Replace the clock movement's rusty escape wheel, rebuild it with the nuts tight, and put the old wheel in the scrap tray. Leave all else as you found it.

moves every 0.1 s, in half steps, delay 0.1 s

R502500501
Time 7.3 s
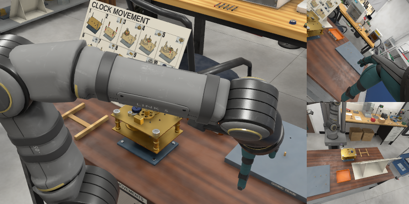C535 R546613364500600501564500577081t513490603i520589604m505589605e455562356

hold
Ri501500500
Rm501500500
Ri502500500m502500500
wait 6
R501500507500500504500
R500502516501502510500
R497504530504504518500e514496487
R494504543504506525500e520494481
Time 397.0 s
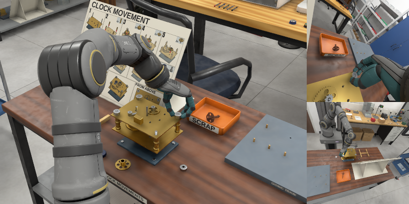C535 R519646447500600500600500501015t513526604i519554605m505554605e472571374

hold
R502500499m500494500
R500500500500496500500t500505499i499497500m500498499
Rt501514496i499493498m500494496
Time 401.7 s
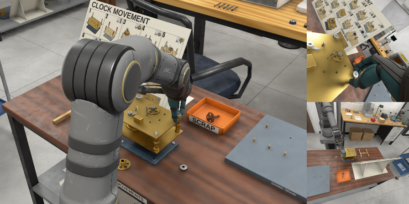C535 R519646447501600499526501597022t513522605i520557605m506557605e487563357

R501496504503464503500
Rt500506500i500495500m500497500
Rt500506499i500493499m500500499
Rt500501499i500493499
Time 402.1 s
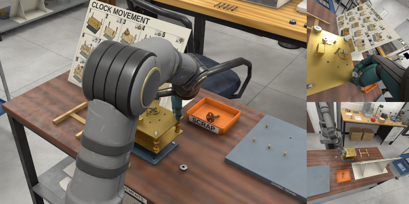C535 R519646447501600500499500600014t513527605i520554606m505553606e493564357

Rt501508497i500496499m500494498
Rt502516495i499494498m499490497
Rt502518493i498494497m499489496
R501500497500510500500t502518494
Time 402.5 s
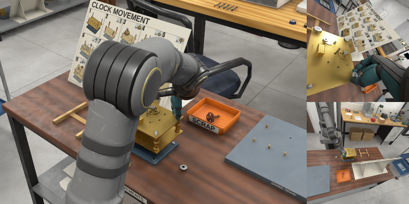C535 R519646447500600500499500600011t513528605i520551605m505552605e493564357

R501500497500536500500m500491496
R501500497500562500500
R500500500500578500500i499492498m500490496
R500500500500584500500t504516494
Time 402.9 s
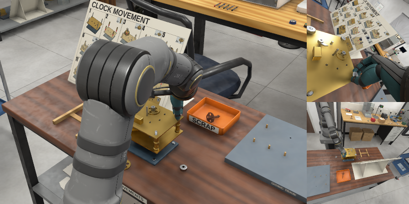C535 R519646447500600500515500599010t511530604i520552605m505553606e490563357

R503498501502586499500t506517493m500488495
R504498501502574499500t508520492i498491497m499486494
R504498499502548499500t510522491i497490496m499484493
hold
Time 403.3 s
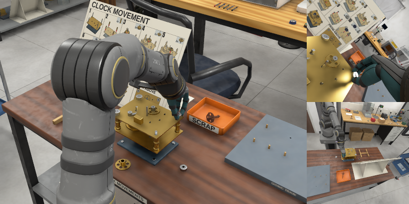C535 R518646447500600500558501581009t507530604i521551605m506554606e481563359

Rt511522491i497489496m500488494
Rt512521491
R500498500
R500498500500502500500
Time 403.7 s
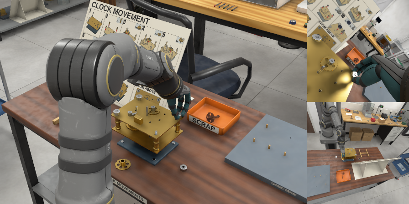C535 R519646447500600500566500575008t508531604i521552605m506551605e480563359

R500498500500514500500t513522491i497488495
R500498500500528500500
R500498500500528500500
Rt514522490
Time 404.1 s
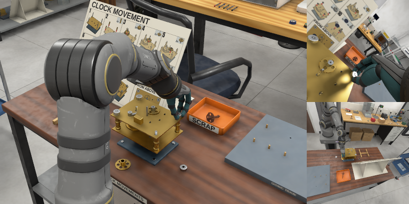C535 R519646447500600500572500569008t508531604i521552605m506551605e479563360

hold
hold
Rt516522490i497487495m498488494
hold
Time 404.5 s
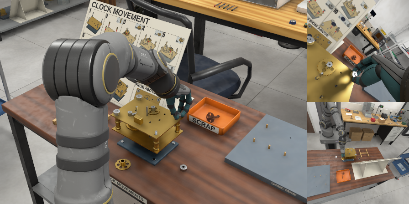C535 R519646447500600500575500566008t508531604i521552605m506551605e479564361

Rt509513496i498493498m499493497
R501498502t500502500i500499500m501500501
Rt494500499i500501500m502502500
Rt495500499i500502500m502503500
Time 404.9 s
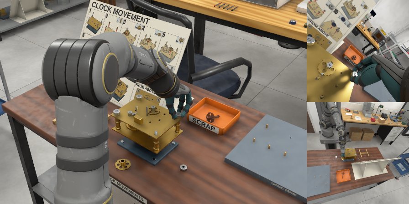C535 R519646447500600500576500565011t512529605i521553606m505551606e478564361

Rt497499499i500502500m501503500
Rt498499499i500503500m501503500
Rt501492500i500506500m500506500
Rt503492500i499505500m500506499
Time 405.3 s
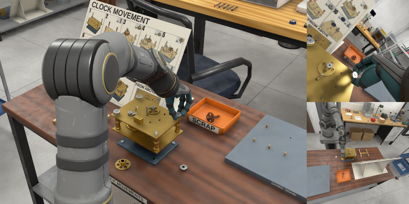C535 R519646447500600500576500565016t508527604i521556605m506555606e478564361

Rt504494501i499501500m499503500
Rt503498500m499500500
hold
Rm500499500
R502498499
R502480499
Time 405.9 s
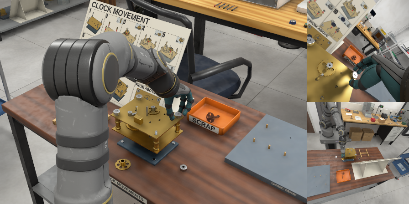C535 R519646447500600500576500565025t512520604i520558605m505559605e478564361

R501462497500498500500
R504456480500482500500
R507464456498462501500
R510480438499444503500
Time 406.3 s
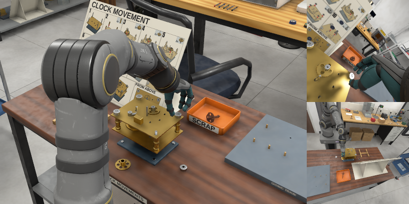C535 R519641446500600500574500567025t512520604i520558605m505558605e479563358

R512494431499434503500
R512504431500432500500
R510518440500430500500
R508536453500430500500
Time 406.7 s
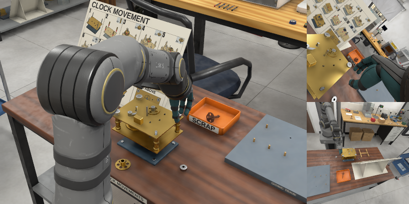C535 R520639436499600499547501588025t512520604i520558605m506558605e481560346

R507550468500430500500
R507566475500424500500
R507586477502412499500
R506596479504404501500
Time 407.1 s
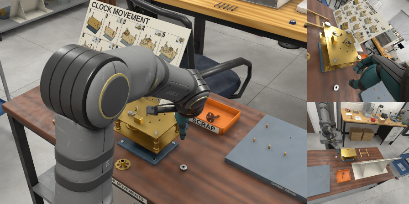C535 R521647428500600498508502600025t512520604i520558605m506558605e483560348

R507594483504408501500e549540600
R504574486503428501500
R503544491503456501500
hold
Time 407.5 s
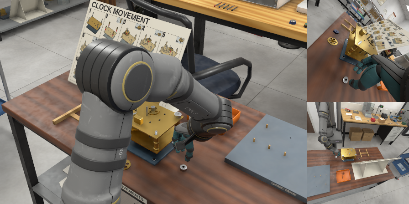C535 R522662425500600500457500590025t512520604i520558605m505558605e491566363

hold
hold
hold
R502514499
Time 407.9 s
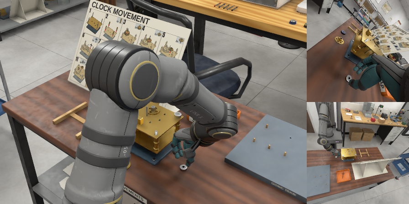C535 R522665425500600501449499586025t512520604i520558605m505558605e492567365

R504530499
R504540499
R504540499
R502526499
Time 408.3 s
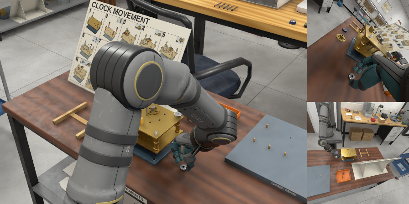C535 R522670425499600500450499586025t512520604i520558605m505558605e494569368

hold
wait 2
Rt500502500i500497500m500497500
Rt500504500i500494500m500495500
Rm500495500
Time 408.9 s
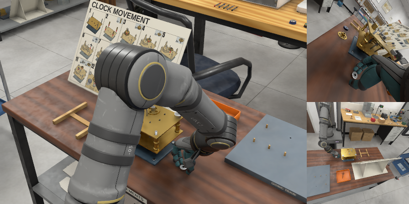C535 R522672425500600500450499586025t512520604i520557605m505558605e495570369

Rt500504501i500494500m500495500
Ri500494500m500495500
Rt500504500i500494500m500495500
Rt500500499i500499500m500494500
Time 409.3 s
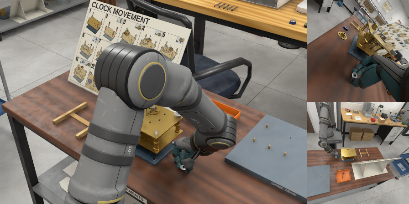C535 R522672425500600500450499586014t512524605i520551606m506552606e495570369

Rt501507498i499497499m500498499
Rt501513496i499495497m499497497
Ri499495498
Rm500496498
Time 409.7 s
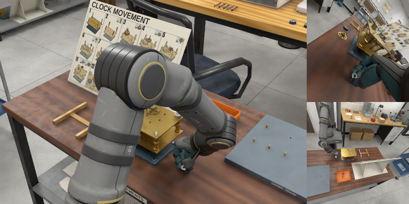C535 R522672425500600500450499586012t513525604i520549606m505550606e495570369

hold
Rt502510498
R500488500
R500468500
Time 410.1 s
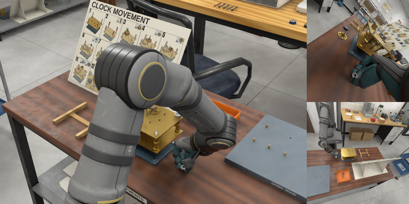C535 R522672425500600500450499586011t512526604i521549606m506551605e495570369

R500442500500484500500
R500418500500456500500
R502400499499426498500
R502386499497404499500t501511497i498493498m499494498
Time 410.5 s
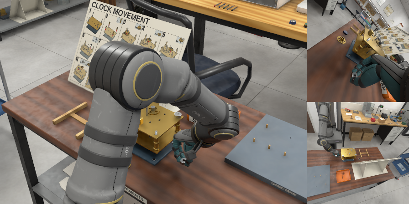C535 R522664425500600501442499582011t513526605i521549606m506551605e493568366

R494386500497392499500t502512496m499493497
R477398505498386501500t502514496i498492497
R449424512498384501500e496522541
R421458521498384501500
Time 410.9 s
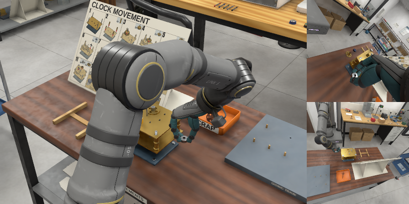C535 R521645425501600501407501536011t513527605i520549606m505550605e494569368

R411486524498396501500
R425506522499422503500
R452512513499450503500
R477510505
